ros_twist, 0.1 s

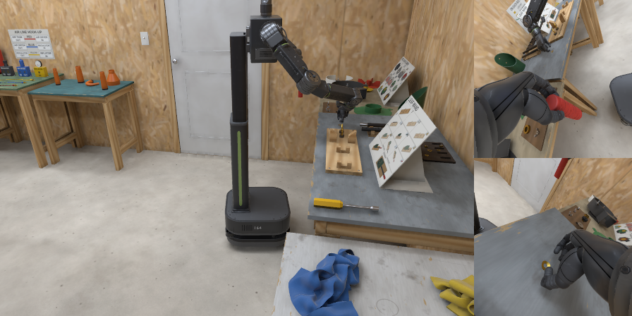R 468 -171 904, -14 0 -99, -2 100 0, 18, tips 14 18 91, 14 61 92, 5 37 62, -8 34 55, -18 33 51. L 301 241 1029, 0 0 -100, -50 86 0, 22, tips 12 -19 105, 19 -54 105, 5 -54 105, -8 -36 47, -18 -35 43. Base. Camera -52 -2069 1595, -3 90 -43, 100 3 -3

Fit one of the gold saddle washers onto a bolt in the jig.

right_twist: {linear: {x: 0.000, y: 0.000, z: 0.000}, angular: {x: -0.02, y: -0.06, z: 0.08}}
right_gripper: {position: 0.018}
right_thumb: {thumb_x: 0.000, thumb_y: 0.000, thumb_z: 0.000}
right_index: {index_x: 0.000, index_y: 0.000, index_z: 0.000}
right_middle: {middle_x: 0.000, middle_y: 0.000, middle_z: 0.000}
right_ring: {ring_x: 0.000, ring_y: 0.000, ring_z: 0.000}
right_little: {little_x: 0.000, little_y: 0.000, little_z: 0.000}
left_twist: {linear: {x: 0.000, y: 0.000, z: 0.000}, angular: {x: 0.00, y: 0.00, z: 0.00}}
left_gripper: {position: 0.008}
left_thumb: {thumb_x: 0.000, thumb_y: 0.000, thumb_z: 0.000}
left_index: {index_x: 0.000, index_y: 0.000, index_z: 0.000}
left_middle: {middle_x: 0.000, middle_y: 0.000, middle_z: 0.000}
left_ring: {ring_x: 0.000, ring_y: 0.000, ring_z: 0.000}
left_little: {little_x: 0.000, little_y: 0.000, little_z: 0.000}
cmd_vel: {linear: {x: 0.000, y: 0.000}, angular: {z: 0.00}}
